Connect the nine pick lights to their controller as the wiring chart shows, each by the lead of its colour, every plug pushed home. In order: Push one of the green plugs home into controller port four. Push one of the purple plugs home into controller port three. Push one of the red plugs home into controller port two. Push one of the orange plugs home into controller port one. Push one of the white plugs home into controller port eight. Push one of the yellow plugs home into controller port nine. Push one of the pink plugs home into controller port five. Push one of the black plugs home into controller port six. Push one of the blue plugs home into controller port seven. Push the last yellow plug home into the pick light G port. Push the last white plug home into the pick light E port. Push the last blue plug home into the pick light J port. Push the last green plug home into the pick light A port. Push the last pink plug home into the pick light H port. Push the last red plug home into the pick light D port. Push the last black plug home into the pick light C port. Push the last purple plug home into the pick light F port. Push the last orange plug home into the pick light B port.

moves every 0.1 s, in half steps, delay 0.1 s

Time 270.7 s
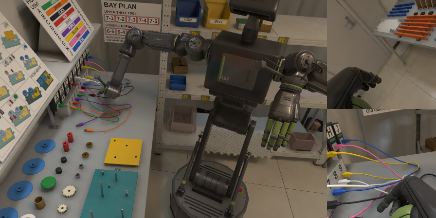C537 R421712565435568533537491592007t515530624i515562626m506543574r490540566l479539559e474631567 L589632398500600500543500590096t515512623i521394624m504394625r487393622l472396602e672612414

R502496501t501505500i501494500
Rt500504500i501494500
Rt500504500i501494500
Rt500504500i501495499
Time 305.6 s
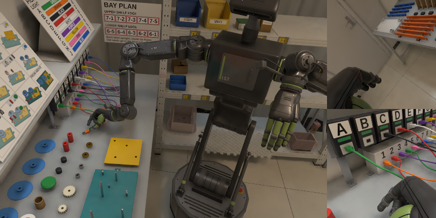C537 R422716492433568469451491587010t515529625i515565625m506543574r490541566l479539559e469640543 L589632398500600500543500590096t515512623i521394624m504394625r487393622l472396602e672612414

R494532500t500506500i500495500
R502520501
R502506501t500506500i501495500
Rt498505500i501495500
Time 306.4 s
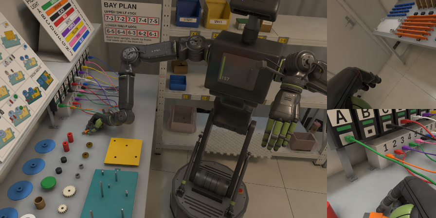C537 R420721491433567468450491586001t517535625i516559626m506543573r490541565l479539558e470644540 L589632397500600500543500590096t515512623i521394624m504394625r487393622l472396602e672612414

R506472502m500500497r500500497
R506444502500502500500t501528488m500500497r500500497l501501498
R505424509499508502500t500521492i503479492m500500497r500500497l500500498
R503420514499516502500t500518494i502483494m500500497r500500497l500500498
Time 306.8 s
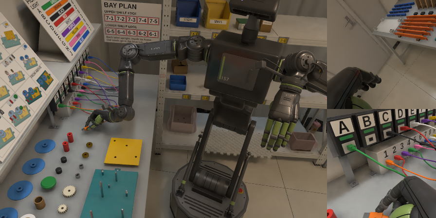C537 R421714492433567469451491587000t517536625i517559626m507543569r490540561l479540555e469641542 L589632397500600501543500590096t515512623i521394624m504394625r487393622l472396602e672612414

R499426519499526504500t501520493i502480492m500500497l500500498
R494434526499534504500t502523491i501477490m500500497r500501497l500501498
R488440532499536504500t503526489i502474488m500500497l500501498
R481446538499536504500t504528488i499472487m500501498
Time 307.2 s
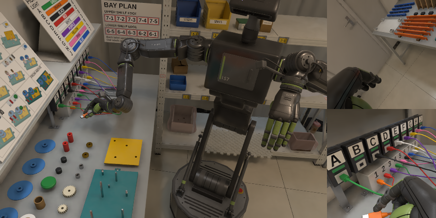C537 R419699497427566483471491595000t514536624i523558626m507544565r490541558l479540552e469636546 L589632397500600500543500590096t515512623i521394624m504394625r487393622l472396602e672612414

R474456544499538504500t507524490i499476489r499501499l500501499
R468468548499538504500t507517494i501483493m500501499
R464478548500536504500t505514496i502486495r500501499l500501499
R458486548500534504500t502514495r500502499
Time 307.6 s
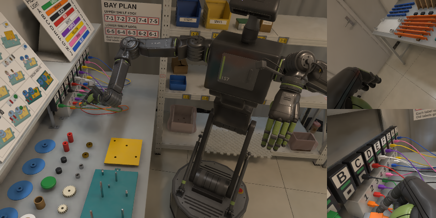C537 R413690508423564504498492600001t517536625i516559626m507545563r490542556l478541551e469635546 L589632398500600500543500590096t515512623i521394624m504394625r487393622l472396602e672612414

R451494543499530504500t500514495e496500473
R448500535499524502500
R453504522499514502500t500516495i503485495
R463508511t500519493i503482493
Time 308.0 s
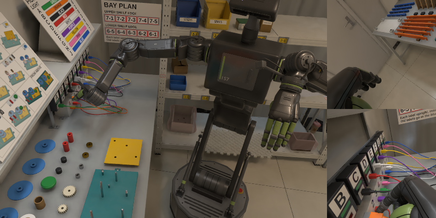C537 R401690517424562520520493598002t517535625i516559626m507545563r490543556l478542551e468635541 L589632397500600500543500590096t515512623i521394624m504394625r487393622l472396602e672612414

R481504505t500521492i503480492
R495498502t500519493i503482493
Rt500516494i503484494
Rt500514495i502486495
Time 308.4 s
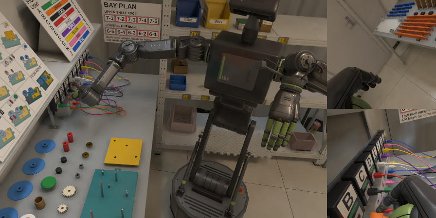C537 R397691518424562520520493598001t515536625i516559626m507545563r490543556l478542551e468636539 L589632398500600500543500590096t515512623i521394624m504394625r487393622l472396602e672612414

Ri502486495
hold
R502498501497500501500
R500500500490500503500
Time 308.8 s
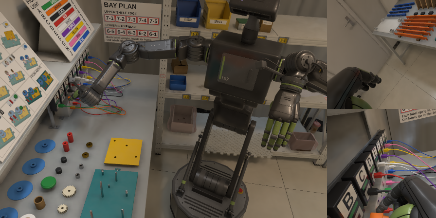C537 R397691518424562520520493598002t515535625i516559626m507545563r490543556l478542551e468636539 L589632397500600500543500590096t515512623i521394624m504394625r487393622l472396602e672612414

R497500501486500503500
R495498502490500503500
R494496504
R497496501
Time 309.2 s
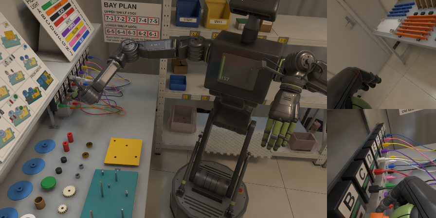C537 R396692518423562516520500598002t514535625i516559626m507545563r490543556l478542551e468636540 L589632398500600500543500590096t515512623i521394624m504394625r487393622l472396602e672612414

hold
hold
hold
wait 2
R503496503
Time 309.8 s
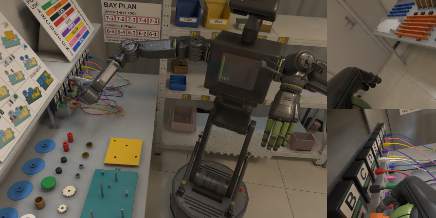C537 R395692517423562516520500598002t514535625i516559626m507545563r490543556l478542551e468636540 L589632398500600500543500590096t515512623i521394624m504394625r487393622l472396602e672612414

hold
hold
hold
R500498500497504501500
R497498501495506502500
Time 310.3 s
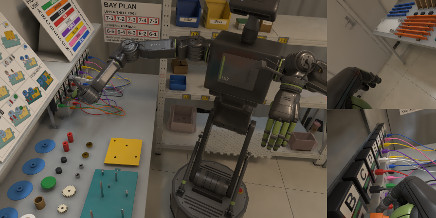C537 R395692518423562516520500598002t514535625i516559626m507545563r490543556l478542551e468636540 L589632398500600500543500590096t515512623i521394624m504394625r487393622l472396602e672612414

R496496500496504500500
R493496502
R490494503t500515495
R490492503
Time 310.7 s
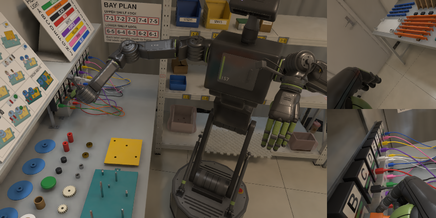C537 R394692518423562516523503597002t514535624i516559626m507545563r490543556l478542551e468636539 L589632397500600500543500590096t515512623i521394624m504394625r487393622l472396602e672612414

R491494501t502516495i503482494
Rt503519494i503479492
Rt504521492i503477490
Rt505522491i505474488
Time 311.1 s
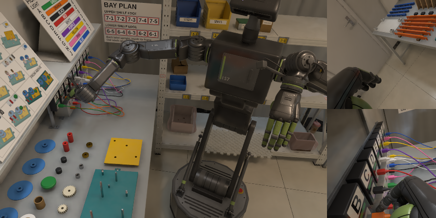C537 R393691518424562516523503597000t512537624i516560626m507545563r490543556l478542551e468636538 L589632397499600500543500590096t515512623i521394624m504394625r487393622l472396602e672612414

Rt506524490i502472487
Ri499484492
Rt509515493
Rt509516493
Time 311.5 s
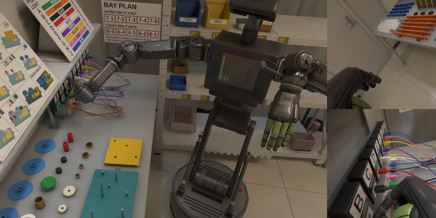C537 R392692518424562516523503597000t508547620i518546621m507545563r490543556l478542551e468636538 L589632397500600501543500590096t515512623i521394624m504394625r487393622l472396602e672612414

R503496503t506495504i498507504m500499512r500497510l501497509
R505498504i498506504
R523498502t507497503i499503502r500498508
R540496501t507501500i500499499m500500501r500500501l500500501
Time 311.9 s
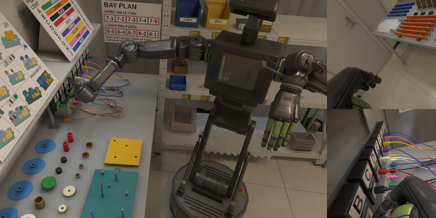C537 R392691518423562516523503597000t508544623i517549625m507543572r490540564l479539558e468636538 L589632398500600500543500590096t515512623i521394624m504394625r487393622l472396602e672612414

R532496502t507503500m500500497r500501498l500501498
Rt507502500i501500500r500500497
Rm500500497r500500497l501500497
R502498501t506500500i500500501m500500497l500500498
